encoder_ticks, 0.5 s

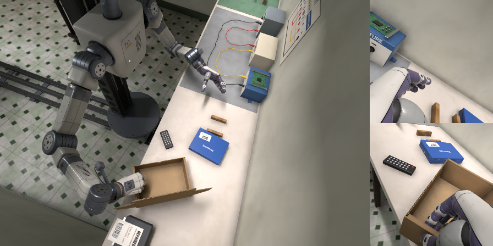R joints 7 65 18 82 99 -98 -44, 424 -512 871, -19 20 -96, 72 69 0, 4, tips 16 37 124, 20 57 126, 4 56 125, -12 54 122, -27 53 109. L joints 18 22 -27 125 9 -56 103, 566 52 929, 46 -84 -29, -87 -49 4, 96, tips 15 12 123, 21 -106 124, 4 -106 125, -13 -107 122, -28 -104 102. Torso joints 596. Base. Camera 601 -575 1720, -10 43 -90, 90 42 10
2123,2783,2254,2985,3180,934,1543,4,16,37,124,20,57,126,4,56,125,-12,54,122,-27,53,109,2253,2303,1739,3473,2154,1413,3219,96,15,12,123,21,-106,124,4,-106,125,-13,-107,122,-28,-104,102,596,0,0,2048

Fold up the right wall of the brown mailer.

2137,2791,2239,2961,3194,901,1487,0,17,60,114,20,42,120,4,51,123,-12,52,121,-27,52,109,2253,2303,1739,3473,2155,1413,3219,96,15,12,123,21,-106,124,4,-106,125,-13,-107,122,-28,-104,102,596,0,0,2048
